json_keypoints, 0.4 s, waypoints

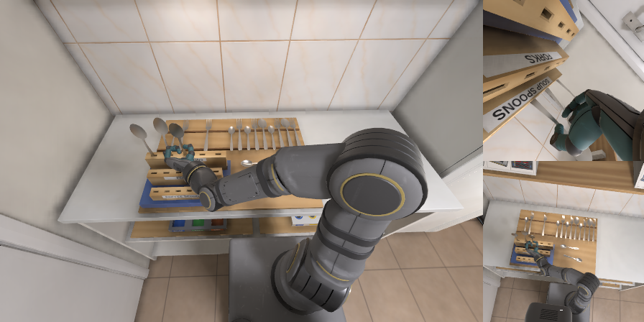R 398 326 171, 100 7 -3, -7 100 -2, 7, tips 14 25 91, 15 54 92, 5 37 62. Base. Head -2 53. Camera 13 157 595, 60 -2 -80, -3 -100 0
{"arm": {"points": [278.4, 318.2, 175.3, 398.9, 312.8, 171.4, 397.1, 339.8, 171.0], "thumb": [14.4, 25.5, 90.8], "index": [14.6, 53.7, 92.0], "middle": [5.1, 36.5, 62.4]}, "base": [0.0, 0.0, 0.000], "head": [-0.034, 0.927]}

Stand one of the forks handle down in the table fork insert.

{"arm": {"points": [267.4, 318.7, 175.1, 388.0, 313.3, 171.2, 386.2, 340.0, 170.8], "thumb": [14.5, 25.5, 90.8], "index": [14.5, 52.7, 91.7], "middle": [5.7, 36.8, 61.5]}, "base": [0.0, -0.1, 0.000]}
